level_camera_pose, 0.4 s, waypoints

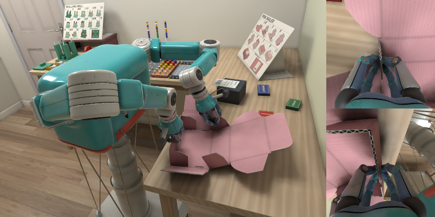R -21 556 683, 9 96 25, -45 -18 87, 2, tips 0 -8 122, 7 0 121, 0 8 122, -7 0 122. L 147 560 767, 40 91 -11, 41 -29 -86, 1, tips 0 7 122, 9 0 122, 0 -8 122, -7 0 123. Base. Camera 609, -6 52 85, 99 11 0
R495639421509596525455482587002t500500500i500500500m500500500r500500500 L537640442540591489541471414001t500500500i500500500m500500500r500500500 B500500500

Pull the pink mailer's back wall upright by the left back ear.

R495642420510597524456482588001t500521485i471500476m500470475r531500474 L531642443554583483534460415000t500481486i473500479m500526480r528500477
